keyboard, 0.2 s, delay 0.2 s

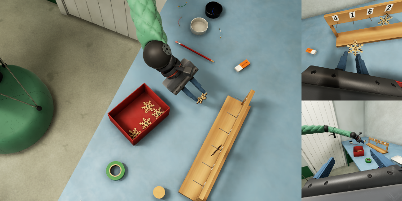R -437 762 52, 70 7 71, 71 -11 -69, 110. L 155 953 411, 67 65 -35, -66 30 -69, 26. Camera 1042, 0 93 38, 100 0 0

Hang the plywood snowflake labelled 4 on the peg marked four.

L> d25 f5 w2 k5 q1 l3 x4
